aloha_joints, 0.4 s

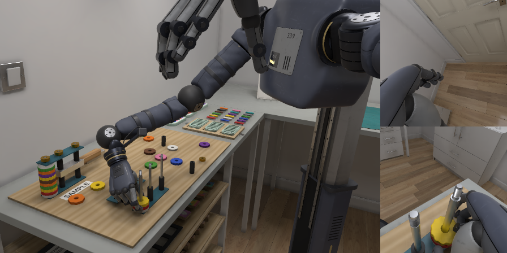R joints 40 7 -36 45 73 -81 -57, 499 -36 881, -45 10 -88, 21 98 0, 35, tips 15 13 111, 15 82 112, 6 44 66, -10 42 57, -22 41 53. L joints 70 74 -30 107 79 -98 25, 480 414 1362, 0 0 -100, -100 0 0, 96, tips 15 12 123, 21 -106 124, 4 -106 125, -13 -107 122, -28 -104 102. Torso joints 870. Camera 623 767 1423, -29 -89 -35, -96 29 4
[1.227, 1.298, -0.525, 1.873, 1.375, -1.707, 0.433, 1.00, 0.015, 0.012, 0.123, 0.021, -0.106, 0.124, 0.004, -0.106, 0.125, -0.013, -0.107, 0.122, -0.028, -0.104, 0.102, 0.694, 0.120, -0.626, 0.790, 1.278, -1.422, -1.003, 0.37, 0.015, 0.013, 0.111, 0.015, 0.082, 0.112, 0.006, 0.044, 0.066, -0.010, 0.042, 0.057, -0.022, 0.041, 0.053, 0.870]

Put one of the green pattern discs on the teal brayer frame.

[1.227, 1.299, -0.525, 1.873, 1.375, -1.706, 0.433, 1.00, 0.015, 0.012, 0.123, 0.021, -0.106, 0.124, 0.004, -0.106, 0.125, -0.013, -0.107, 0.122, -0.028, -0.104, 0.102, 0.691, 0.126, -0.626, 0.815, 1.278, -1.430, -0.984, 0.38, 0.015, 0.012, 0.111, 0.015, 0.082, 0.112, 0.006, 0.044, 0.074, -0.010, 0.041, 0.063, -0.022, 0.040, 0.058, 0.870]
